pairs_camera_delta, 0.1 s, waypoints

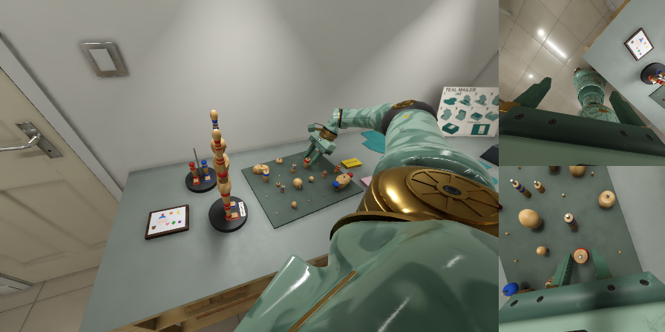R 267 -27 763, -40 75 53, -28 -65 71, 35. L -383 119 123, 0 74 67, 70 -48 53, 110. Base. Head -46 42. Camera 551, 0 -74 -67

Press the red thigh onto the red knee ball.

R: position x=+0 y=-1 z=+0 grip=-35 | L: position x=+0 y=+0 z=+0 rotation rx=+0.1 ry=+0.0 rz=+0.0 | base forward=+0 left=+0 turn_left=+0.0 | head pan=+0.4 tilt=+0.1
